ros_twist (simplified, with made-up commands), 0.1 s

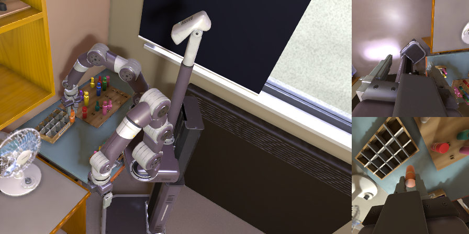R 439 -317 162, 0 -1 -100, -82 -57 1, 27. L 252 332 355, 1 1 -100, 59 -81 0, 94. Base. Camera 246 931 1426, -24 -69 -69, -97 12 21

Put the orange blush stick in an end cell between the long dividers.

right_twist: {linear: {x: 0.219, y: 0.101, z: -0.001}, angular: {x: 0.06, y: 0.01, z: 1.70}}
right_gripper: {position: 0.021}
left_twist: {linear: {x: 0.000, y: 0.000, z: 0.000}, angular: {x: 0.00, y: 0.00, z: 0.00}}
left_gripper: {position: 0.094}
cmd_vel: {linear: {x: 0.000, y: 0.000}, angular: {z: 0.00}}
